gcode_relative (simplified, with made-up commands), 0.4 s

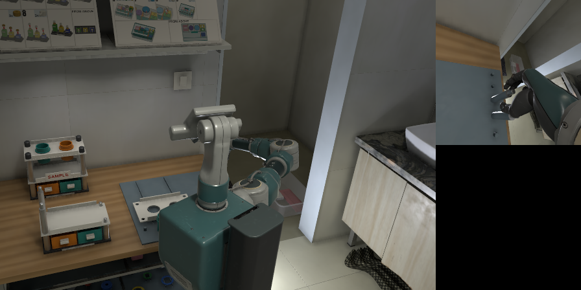R 576 -557 102, 1 1 -100, 61 -79 0, 32, tips 15 23 124, 24 70 126, 6 70 126, -10 40 66, -21 39 60. Base. Camera -563 638 1092, 61 -64 -47, -70 -71 7

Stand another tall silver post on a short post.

G91 G1 X0.1 Y-0.6 Z-0.2 A0.0 B0.0 C0.0 S15.1
M100 (thumb) 0.1 6.3 0.0
M100 (index) 0.0 -8.4 0.1
M100 (middle) 0.0 -8.4 0.0
